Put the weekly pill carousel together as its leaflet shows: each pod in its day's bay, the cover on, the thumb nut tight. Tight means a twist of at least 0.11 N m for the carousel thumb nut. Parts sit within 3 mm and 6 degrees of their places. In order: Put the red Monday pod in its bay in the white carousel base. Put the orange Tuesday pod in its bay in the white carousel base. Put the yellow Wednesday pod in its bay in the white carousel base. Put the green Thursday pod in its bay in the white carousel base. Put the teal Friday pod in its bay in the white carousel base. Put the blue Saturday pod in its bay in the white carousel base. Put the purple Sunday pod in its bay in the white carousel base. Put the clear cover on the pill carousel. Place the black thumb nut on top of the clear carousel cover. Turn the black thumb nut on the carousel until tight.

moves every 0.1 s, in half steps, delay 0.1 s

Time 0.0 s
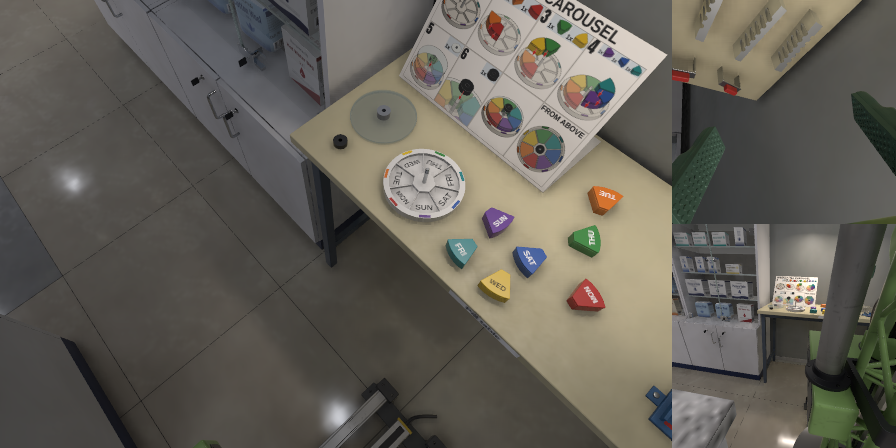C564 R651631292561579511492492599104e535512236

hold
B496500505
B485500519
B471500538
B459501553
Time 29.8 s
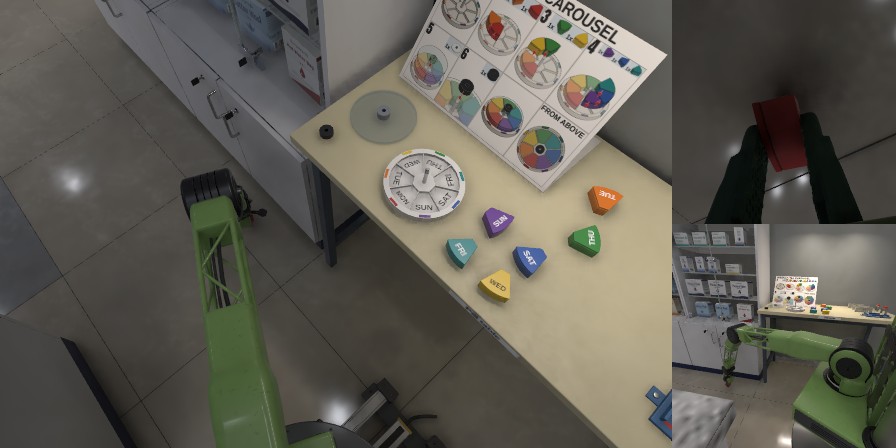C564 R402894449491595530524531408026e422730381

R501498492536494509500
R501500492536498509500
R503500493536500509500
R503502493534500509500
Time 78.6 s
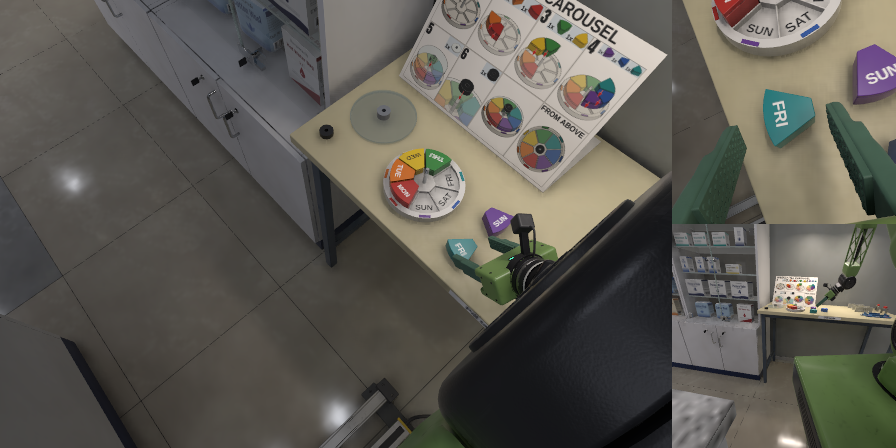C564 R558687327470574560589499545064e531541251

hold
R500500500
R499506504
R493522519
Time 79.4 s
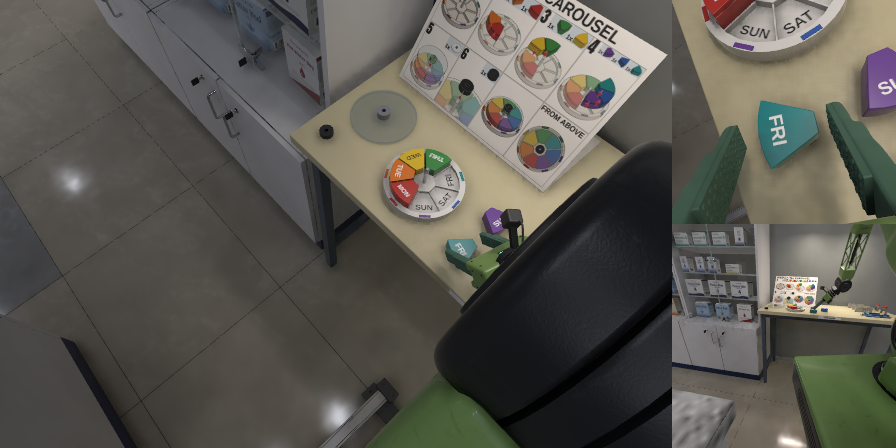C564 R556694332470574560589501545064e532546257

R497508507500500500477
R500502502
hold
R500500500
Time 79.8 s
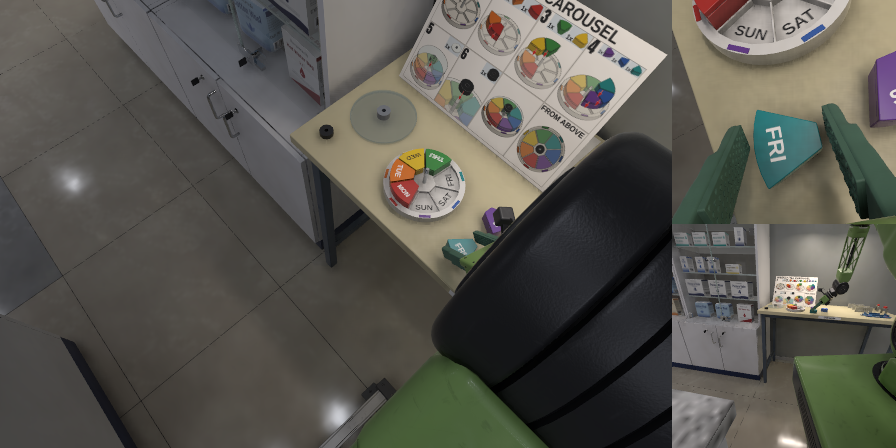C564 R555696335470574560590501544047e532548259

hold
hold
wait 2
R500476502498504498500
R501454508495514497500
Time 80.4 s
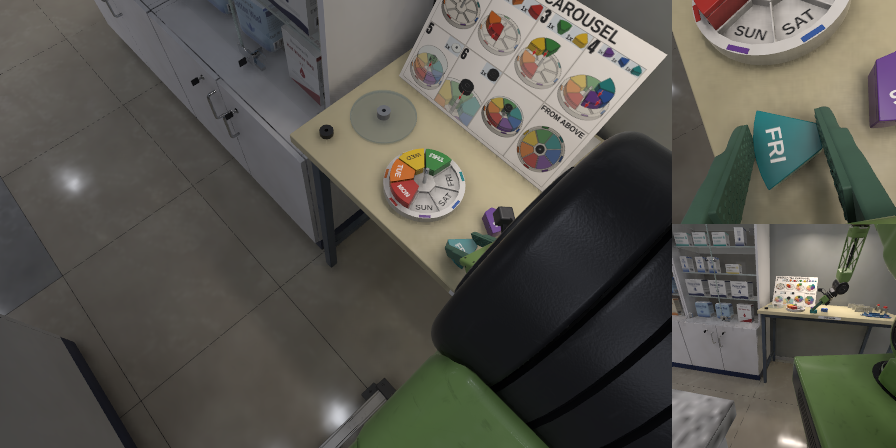C564 R555696335470574560590501544047e532548259

R505446521487538494500
R511460535479560493500
R510474541476574491500
R512484539478576489500
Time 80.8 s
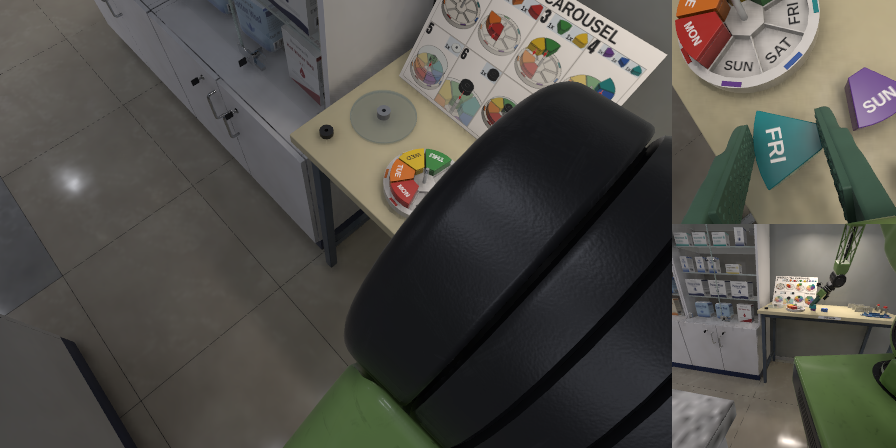C564 R556686340492581558599500514047e516537260

R506492527485554492500
R502494514493530495500
R503496508497518496500
R501498508498516498500
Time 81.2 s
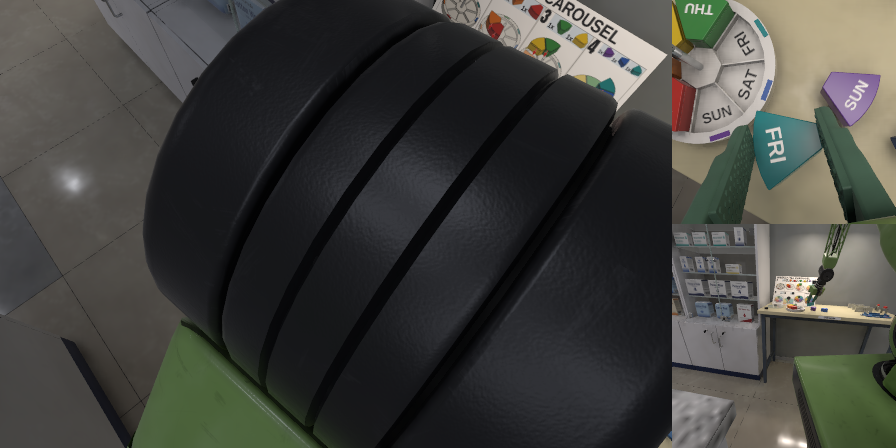C564 R558685344513586549598496481047e508534263

R503498508498514498500
R503498508498514498500
R501498508498514498500
R501498506498516498500
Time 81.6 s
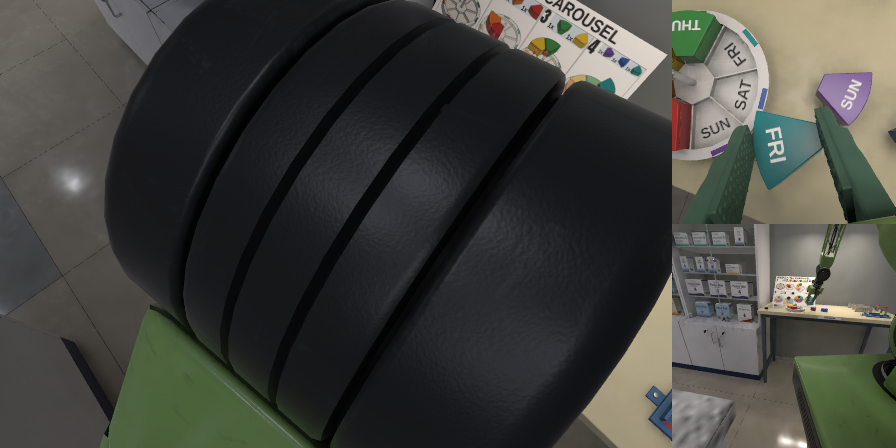C564 R558684346520586546595494470047e506534265

R503498506498516498500
R501500506496514499500
R501500506495514497500
R503496508497514496500
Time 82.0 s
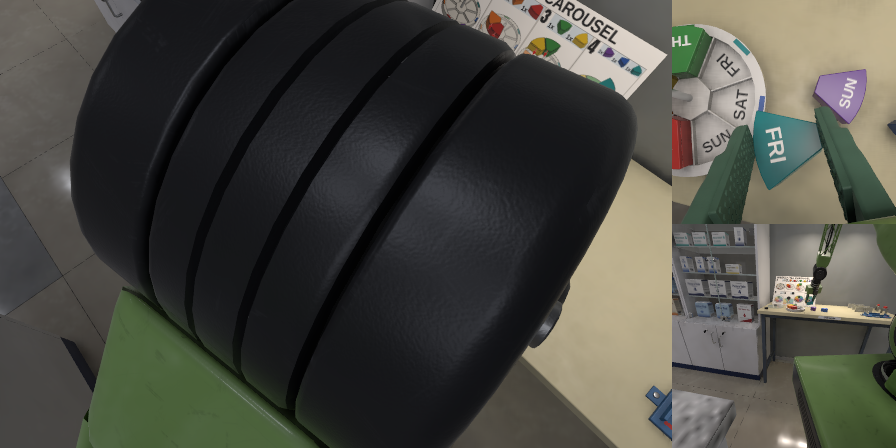C564 R558684347526587542591492460047e503534267

R503496508500512498500
R501498506500510500500
R501498506500510498500
R501496506500512498500
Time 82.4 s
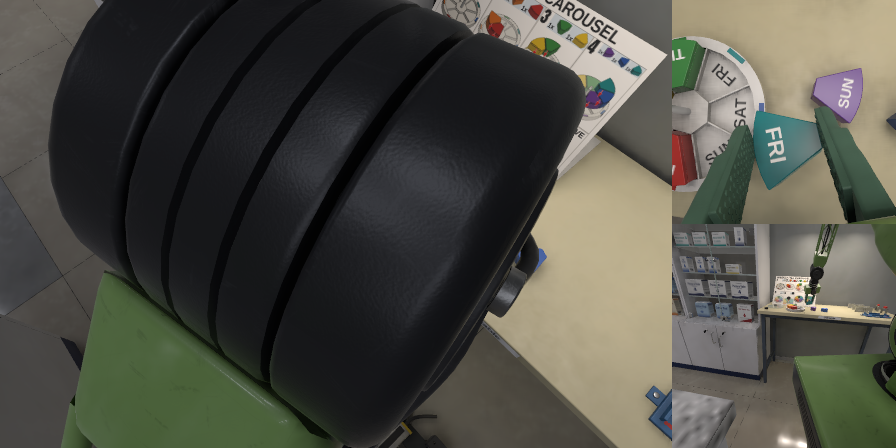C564 R559684349531587539587491452047e501535269

R501498506498512498500
R501498504498512498500
R501498504500512498500
R503496504500512498500
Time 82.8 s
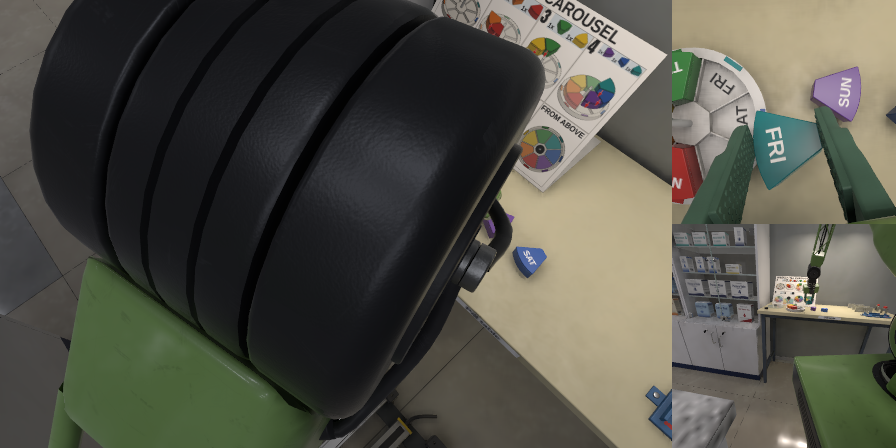C564 R559683350535587534582489444047e499535271

R501498504500510498500
R501498504500510498500
R501498506500512498500
R501498506498512498500
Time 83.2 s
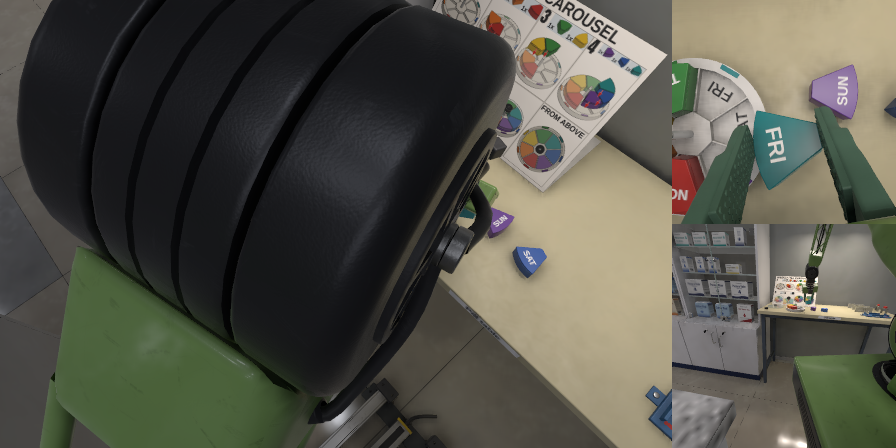C564 R559683351539587532578488438047e498535272

R502496512497526496500
R505490519499550492500
R502488528500570488500
R502486528502576486500
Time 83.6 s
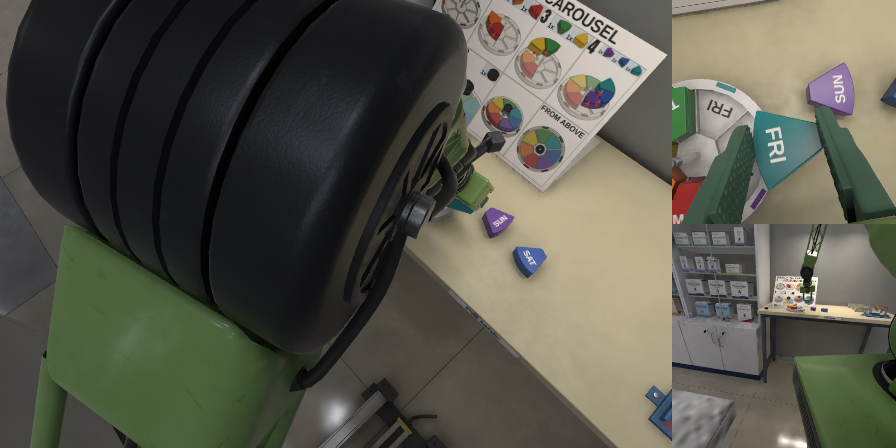C564 R560682353547586522563485423047e494537277

R500486528504576485500
R498486527506576487500
R498488527506576487500
R496488527506576487500
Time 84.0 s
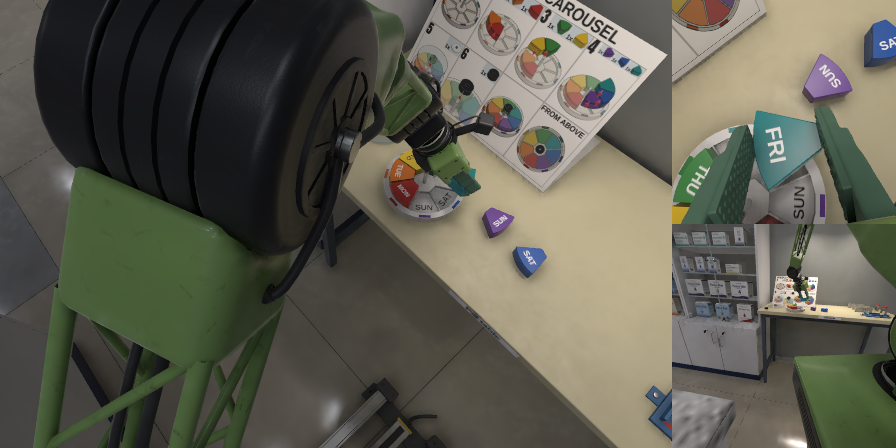C564 R560679359559581494511485402047e488546289

R494488527506576487500
R490488528506576487500
R490488528506576487500
R490490528504576489500
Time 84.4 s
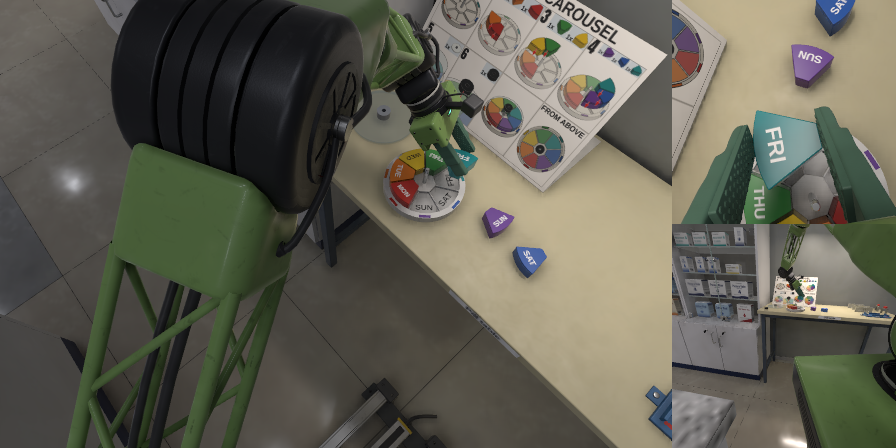C564 R558676365554576466456491411047e488559300

R488490528503576492500
R486492530501574492500
R486496530501568494500
R486504528499562496500
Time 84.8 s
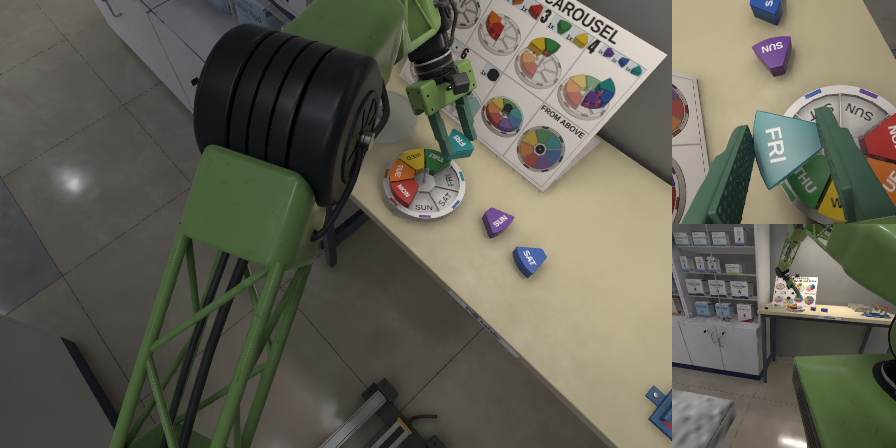C564 R555673372530575441412499453047e495582313

R489514522498550498500
R494528515498534498500
R497526507498518498500
R498514502
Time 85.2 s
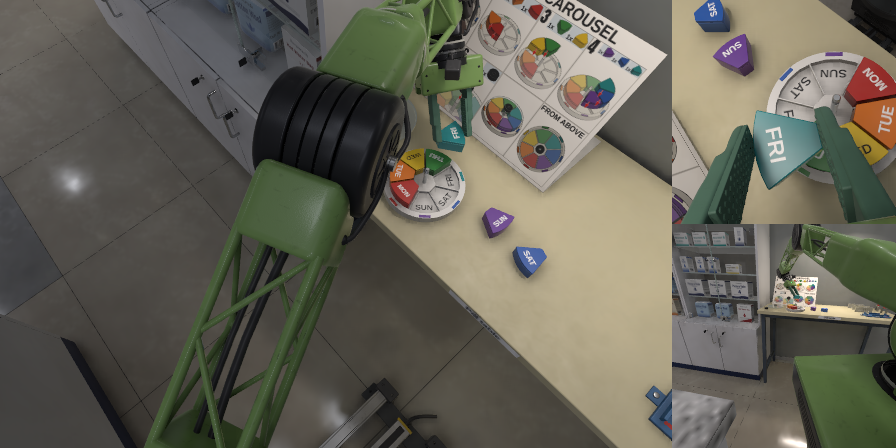C564 R553677376512574433401500483047e500596318

hold
hold
hold
hold
R504508487504502499500
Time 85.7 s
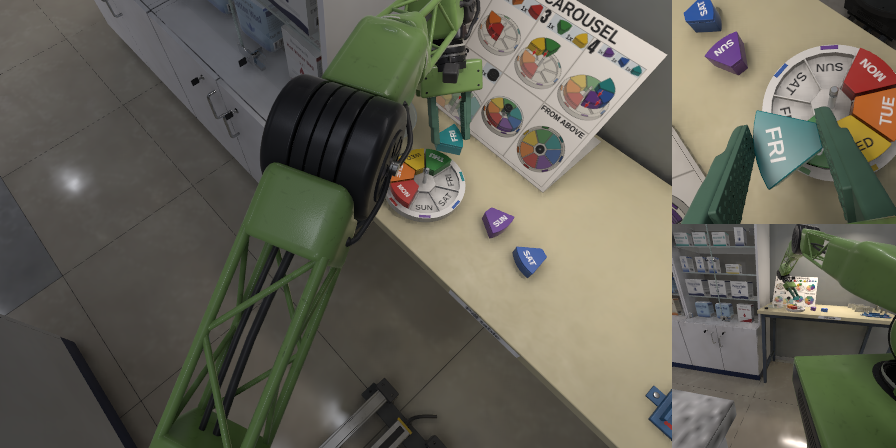C564 R552678376511573433401500484047e500597318

R506516473506502497500
R508520458505500495500
R506524457503500495500
R505526465501500496500
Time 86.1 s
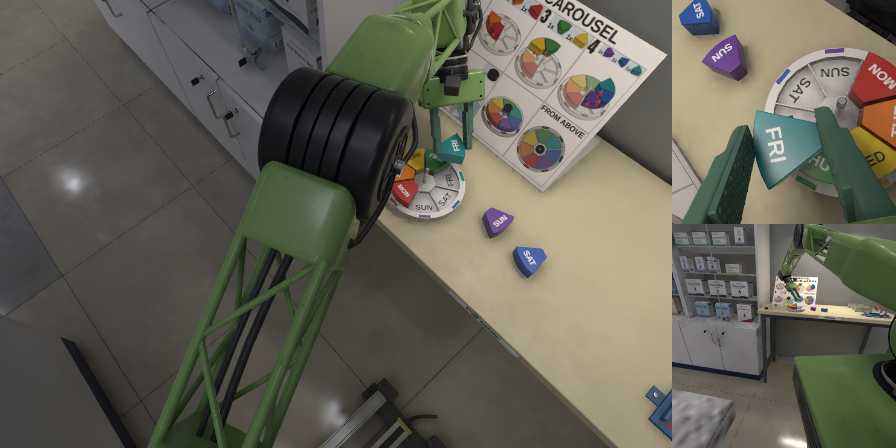C564 R553681371512575435401502485047e501591315

R503530477501500494500
R499534490501500492500
R500532498501500494500
R500528502
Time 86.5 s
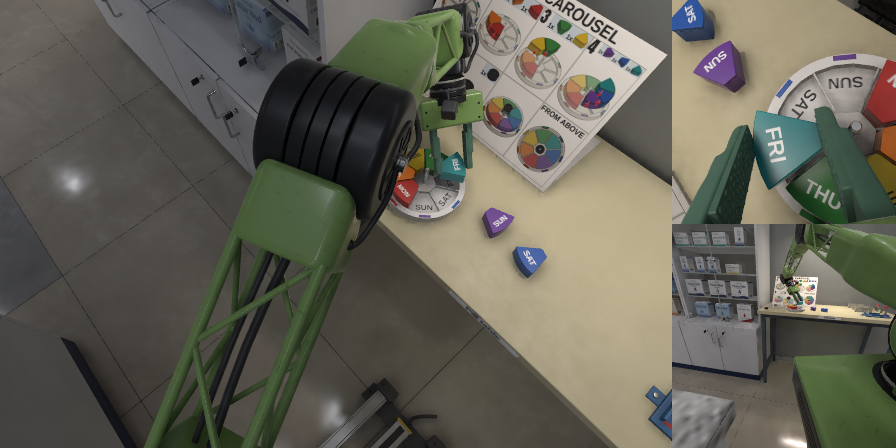C564 R554688366516575436401508485047e501588314

R500520500
R498510500
R496506501
R494502499
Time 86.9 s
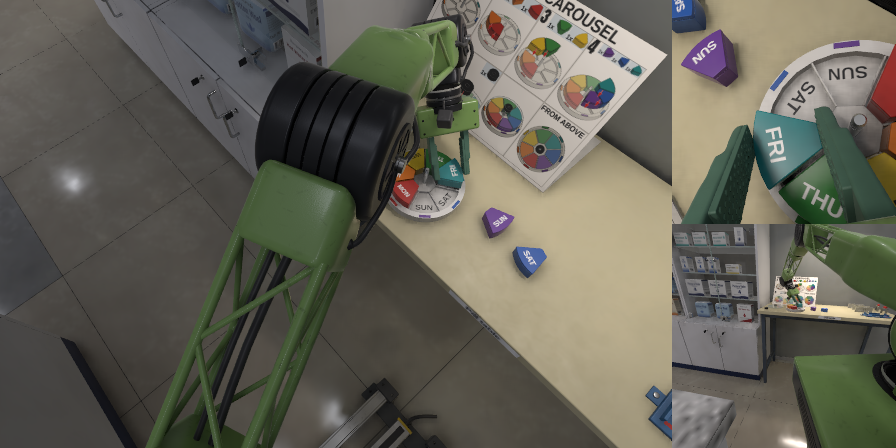C564 R554692366516575436401508485047e501589314

R496504499501500504500
R500506500499500510500
R502510502498500516500
R502508502
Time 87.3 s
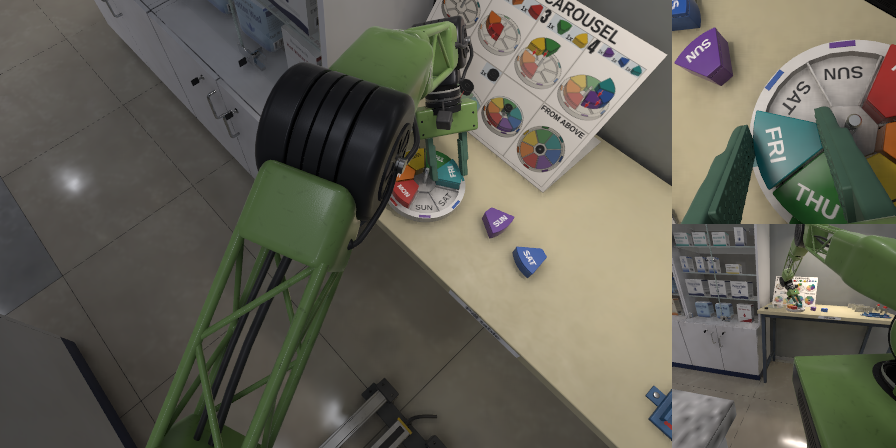C564 R553692366514575436401505485047e501590314

R500504500499500504500
hold
hold
R500502500500500500514
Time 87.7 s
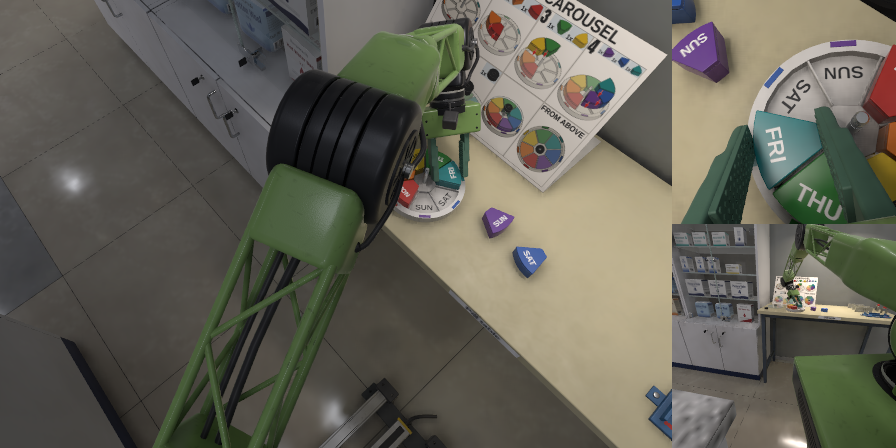C564 R554693366510575435401500485047e503592315

R500502500500500500507
hold
R500498500
hold
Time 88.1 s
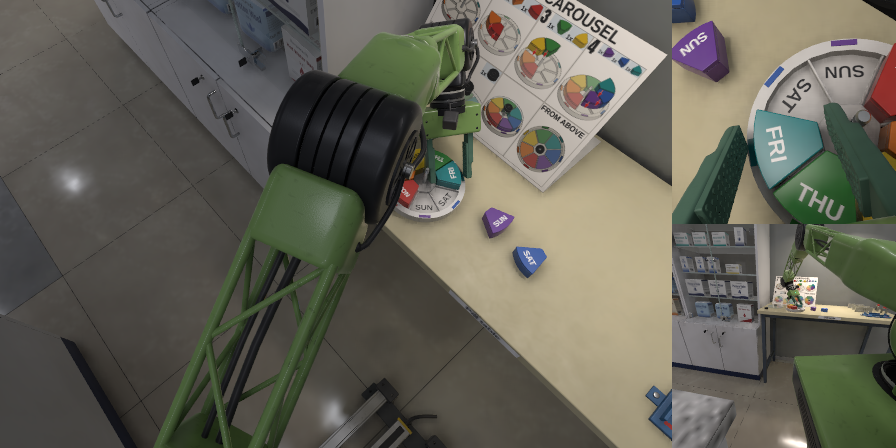C564 R554694366510575435401500485060e503593315

hold
hold
hold
R500480500
R502456498
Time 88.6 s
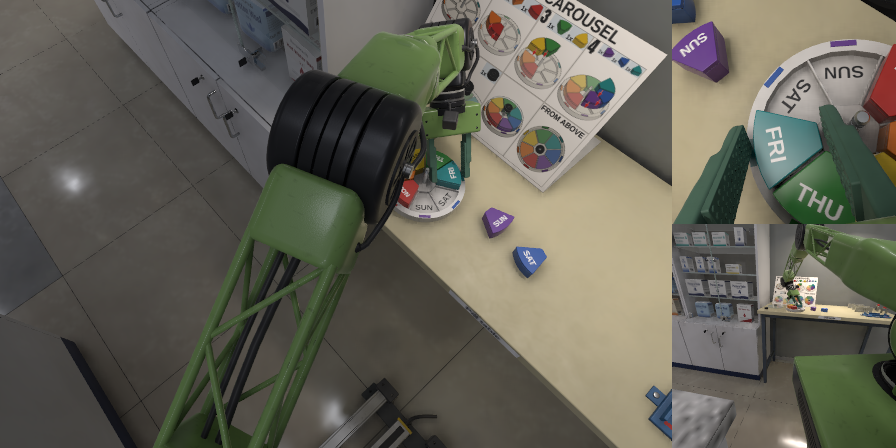C564 R554694366510575435401500485054e503592315

R508430489505498505500
R521424475512496510500
R541446447527492518500
R558482425538490525500
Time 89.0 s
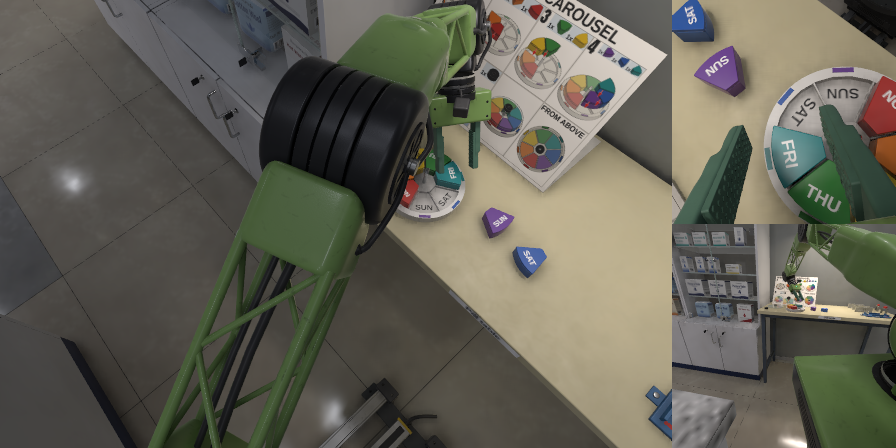C564 R557679362508580440402496482054e505576305

R568506413544490524500
R569516417547490517510
R569516417548492511500
R571516417547496505500
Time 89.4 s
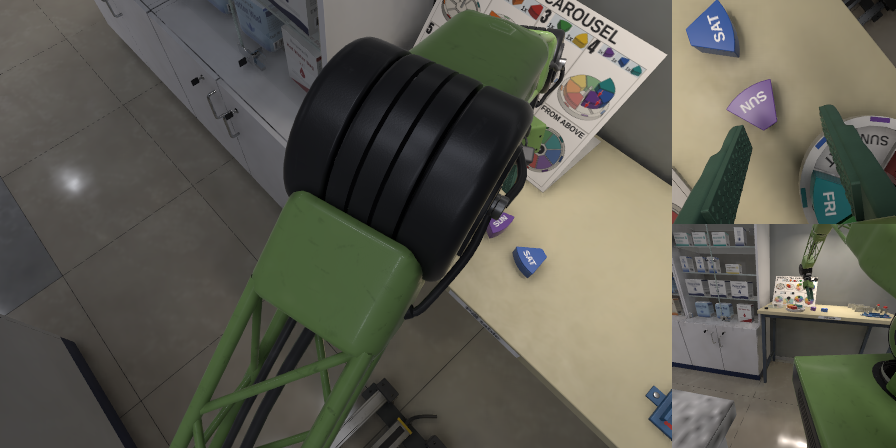C564 R569681346499593464404488473054e514561288

R569524423542498500500
R561530432536498497500
R544534453525500494500
R524532474514500496500
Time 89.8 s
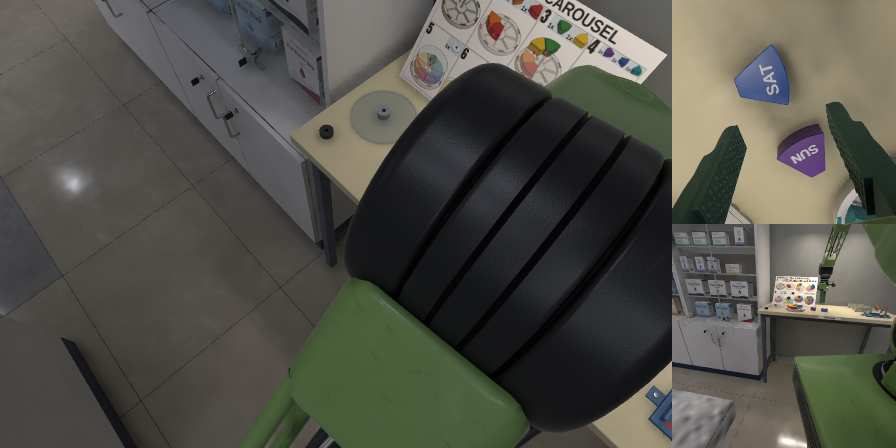C564 R583686330498600494405496468064e524549268

R509522493
hold
hold
hold
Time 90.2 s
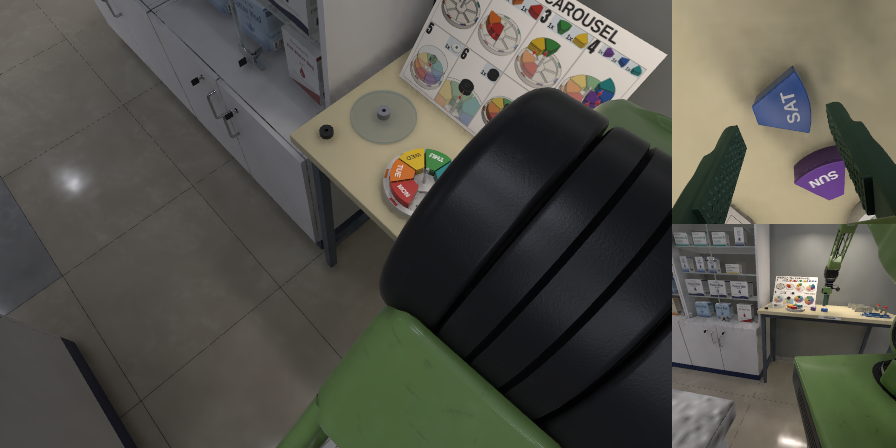C564 R587690327500600500405500468064e527549266

R500518500
R500534498
R502542500
R502534500
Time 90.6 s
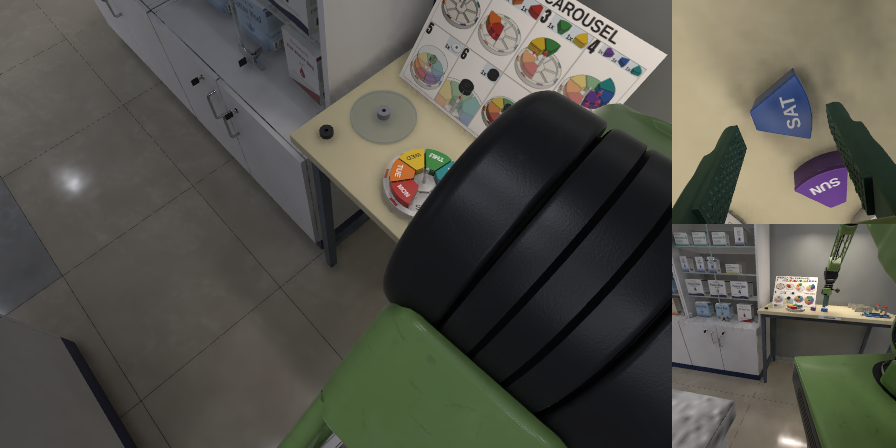C564 R586694327500600500405500468064e528551267

R500524500
R500514500500500498477
R500506500
hold
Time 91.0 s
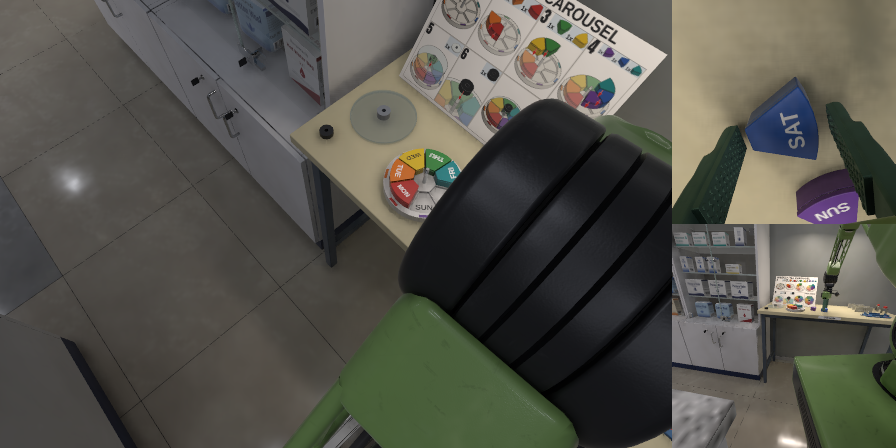C564 R587699327500600500405500468060e529554269

hold
hold
hold
hold
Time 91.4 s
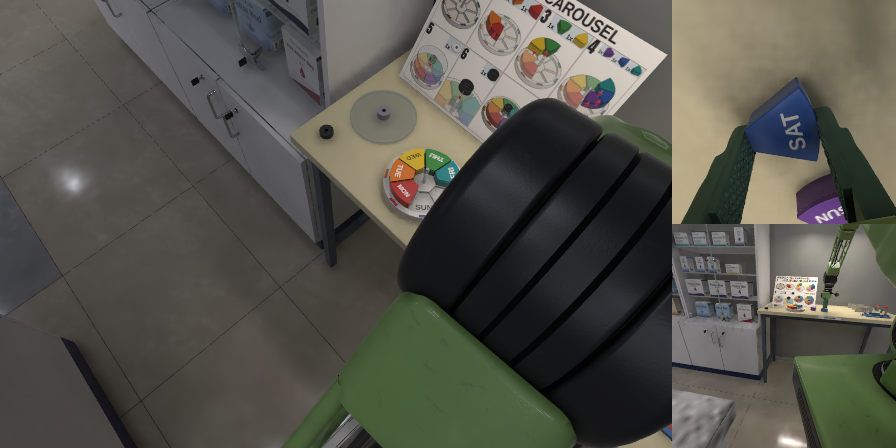C564 R587700327501600500405500468047e529554269

hold
R498478502500496502500
R493456505500490502500
R478444517500468500500
R464448532500442500500
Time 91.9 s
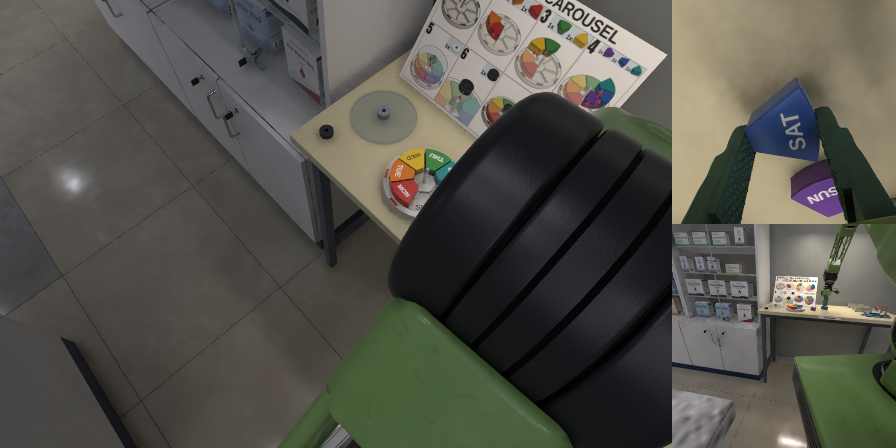C564 R585692328500600500410500457047e526550267

R456458541500428500500
R452472542500424500500
R452480542500424500500
R452480542500424502500
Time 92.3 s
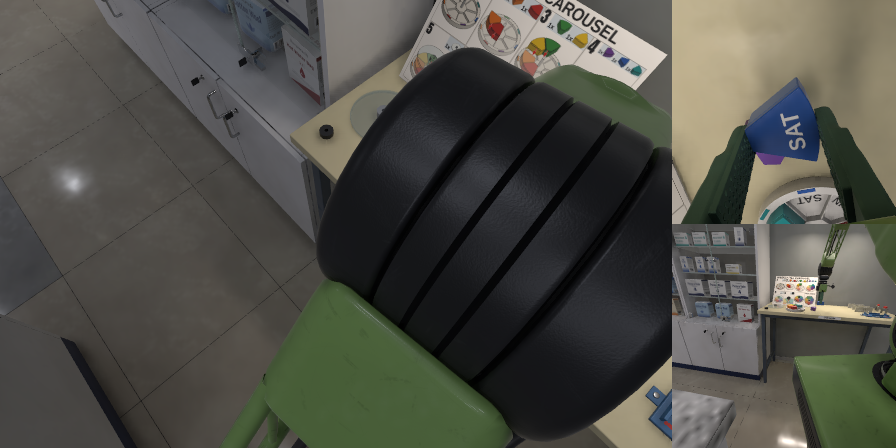C564 R576686336500600500440500420047e520547269

R454480541500424502500
R452480544500422500500
R452480544500422500500
R452480544500422500500
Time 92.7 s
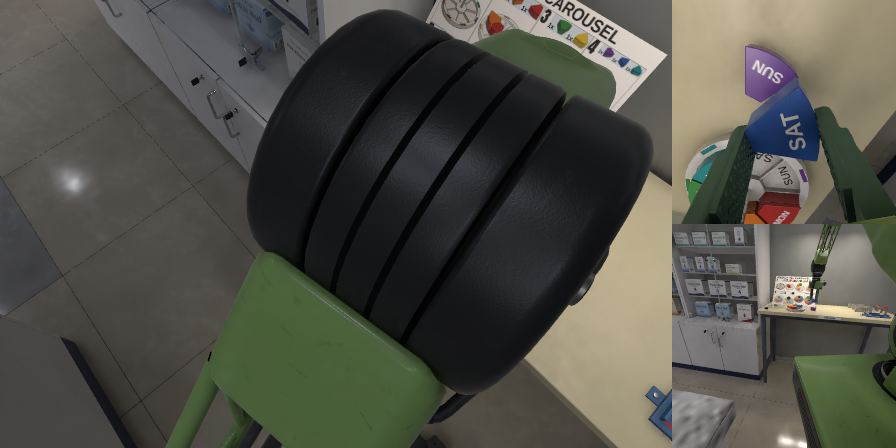C564 R566681345500600500493500400047e513545273

R454482543500424500500
R452482542500424500500
R455490539500426500500
R459498536500434500500
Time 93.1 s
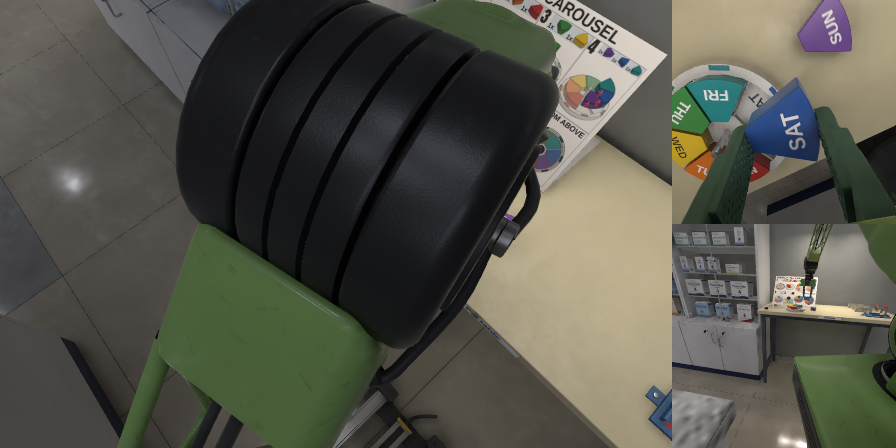C564 R556677354500600500548500412047e505544277

R472514526500452500500
R482524517502470500500
R493520507
R498506502500496500500
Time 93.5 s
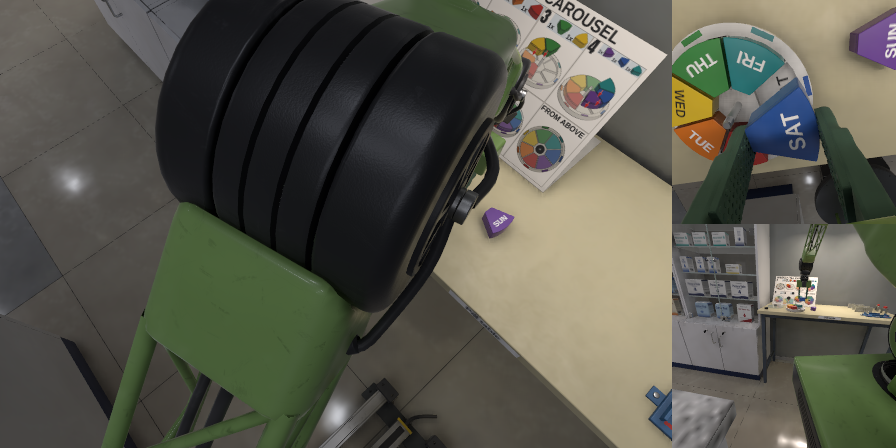C564 R550681359500600500573500431047e502546281

R500500500
hold
R500502500
R500512500
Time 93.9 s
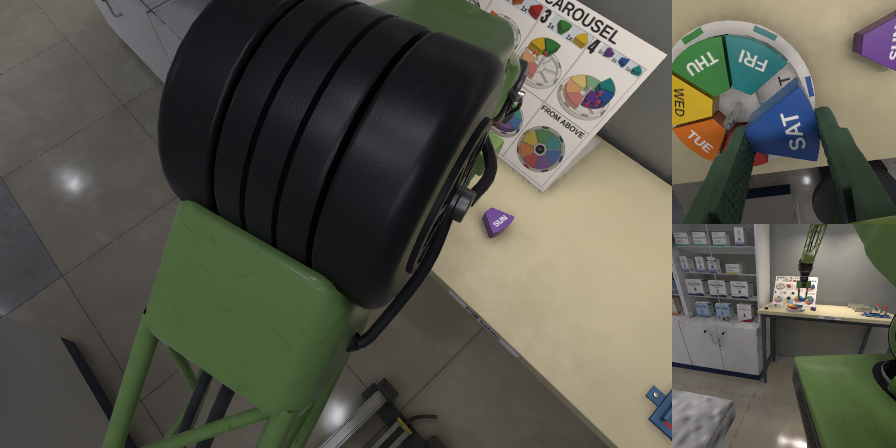C564 R550681359500600500573500432047e502546282

R500526500498498498500
R500536500495498497500
R500542500493500493500
R500542500493500493500
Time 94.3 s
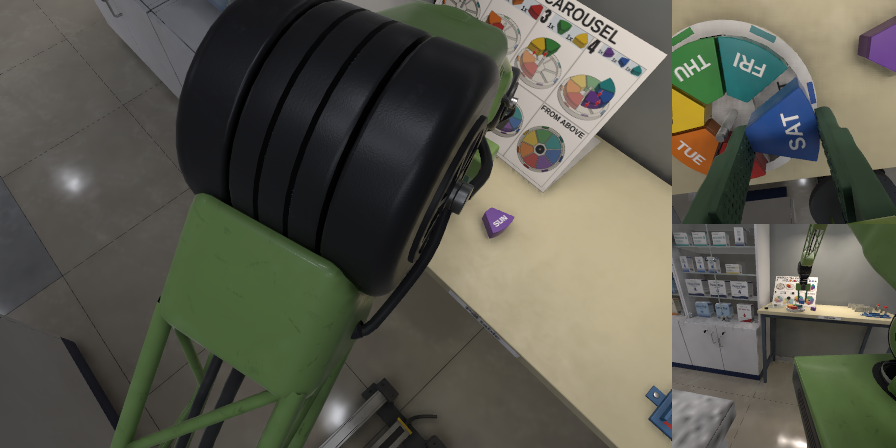C564 R550688359503600497574496432047e503550285

R498540500493500493500
R498528500
R498520500
R500512500
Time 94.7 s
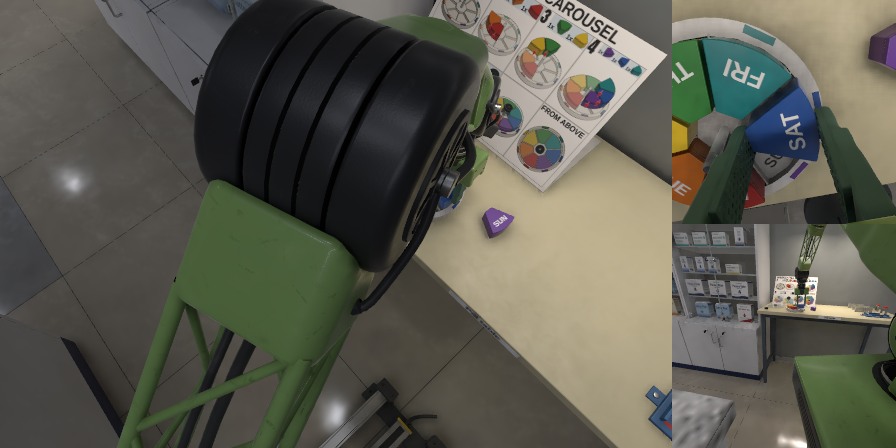C564 R550694359506600494573491433047e503554289

R498506502
R496504503502500502500
R496504503505500503500
R498506500507500507500
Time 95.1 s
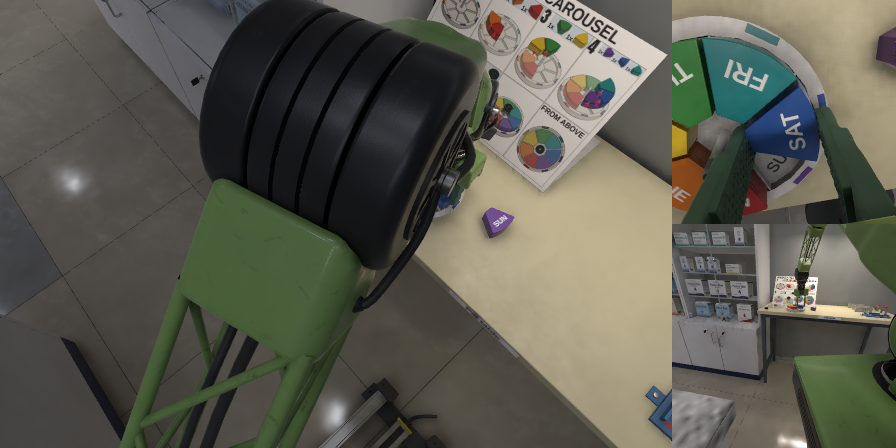C564 R549696359505600496573493432047e503554289

R500510500510500511500
R502508500507500509500
hold
hold
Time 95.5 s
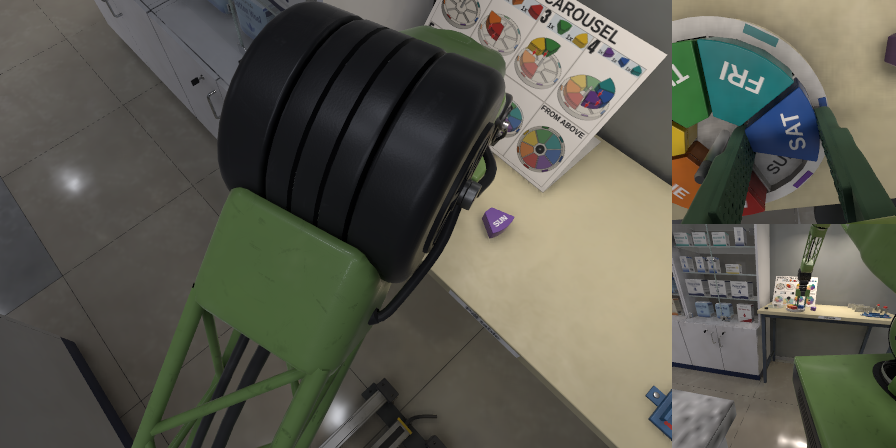C564 R549697359500600500574501432047e505554287

R500500500
hold
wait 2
R500500500500500500515
R500500500500500500507
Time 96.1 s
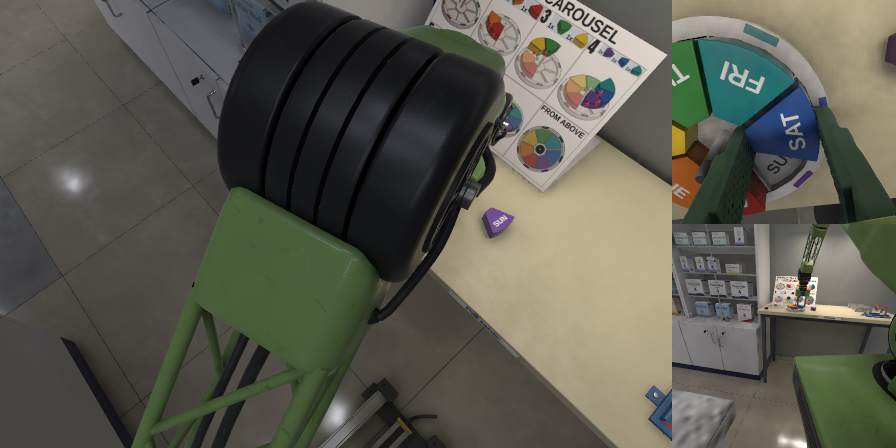C564 R549697359500600500574500432047e505554287

hold
hold
hold
hold
R500480500
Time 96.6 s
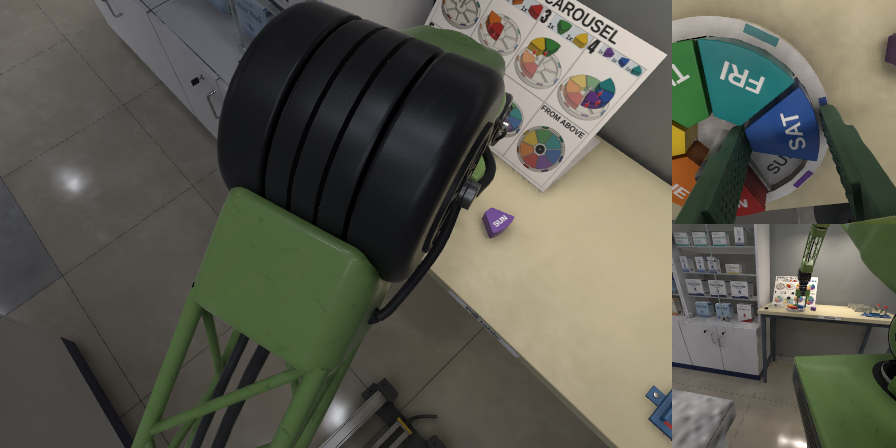C564 R549697359500600500574500432054e505554287

R500456500
R505430495510502499500
R513424492520504497500
R524446484532508495500
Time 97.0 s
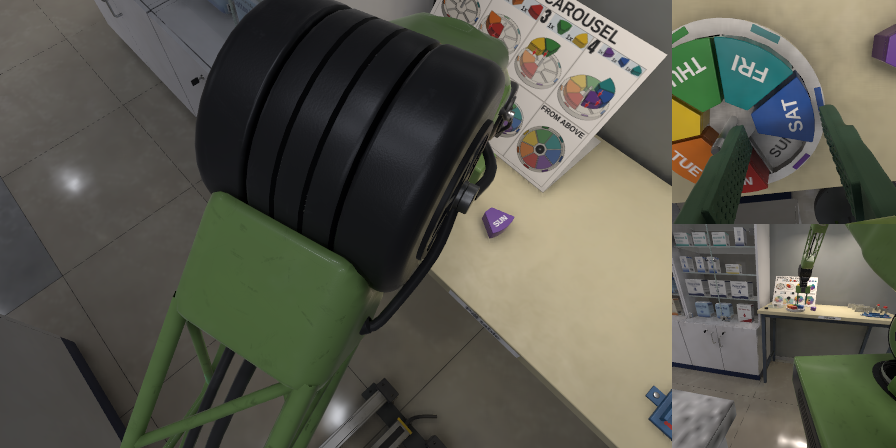C564 R550686359500600505573503432054e503545280

R530486481539510490500
R535510477538512482500
R537512474535514477510
R538516472528516472500
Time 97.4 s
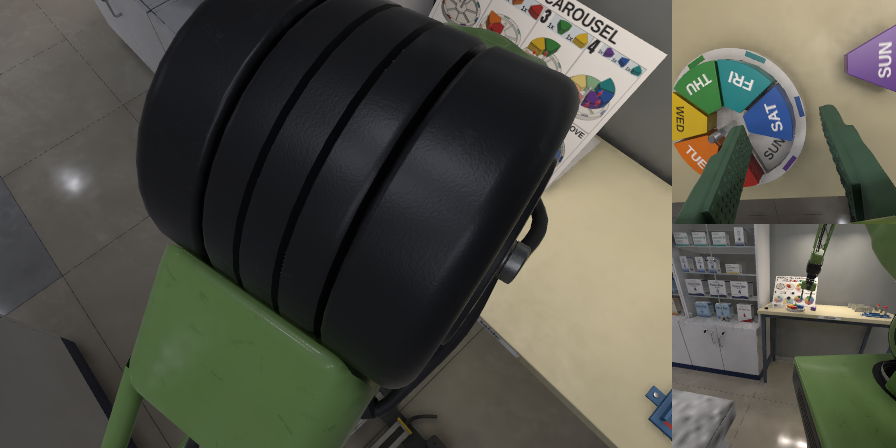C564 R556683355508596527569514429054e504539272

R540516470524518468500
R534514473518516469500
R532512471509514468500
R534512469504516469500
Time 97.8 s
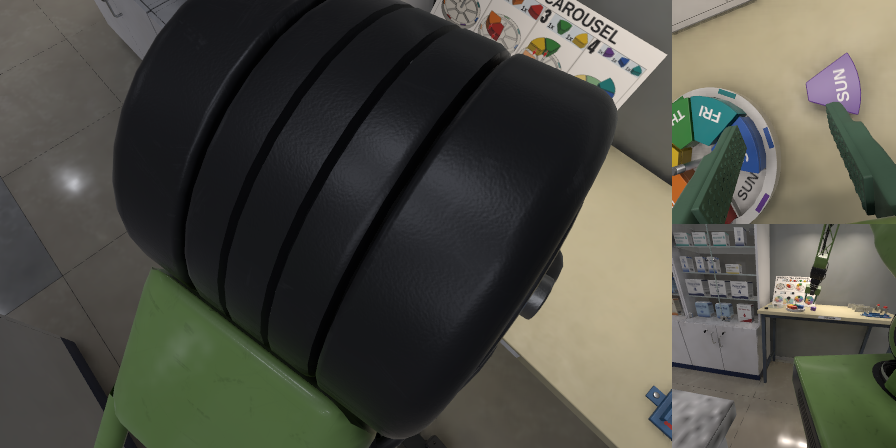C564 R564685350532585542563513424064e505537269

R528512474502514469500
R525510478500512474500
R514506486499508482500
hold
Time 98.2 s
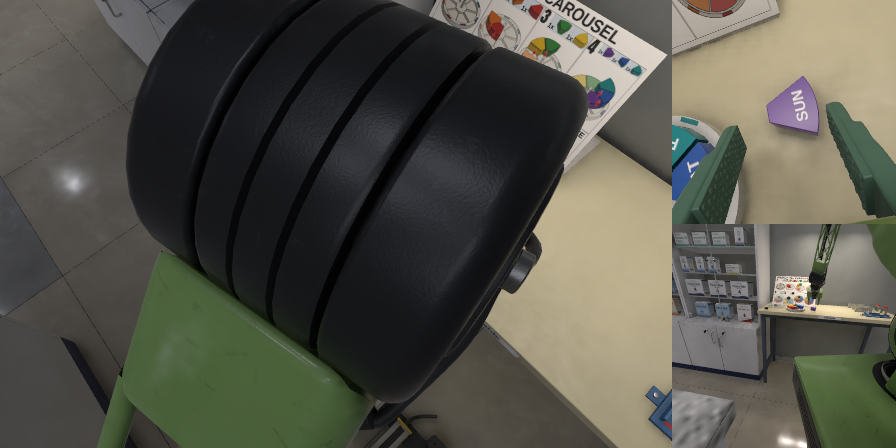C564 R570687343554575538557501418064e504539273

hold
hold
R512518510500496500500
R523534521500494500500
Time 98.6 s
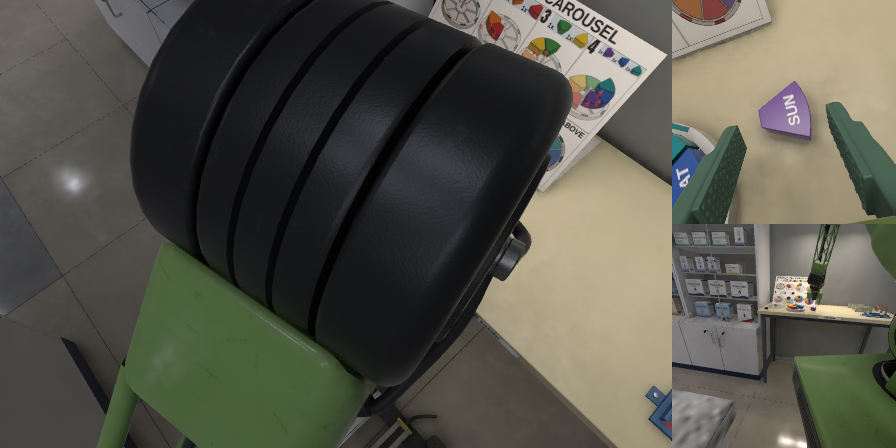C564 R571687343556574538556500417064e504539273

R530542524
R525532521500498500500
R516522512
R509514507500498500477
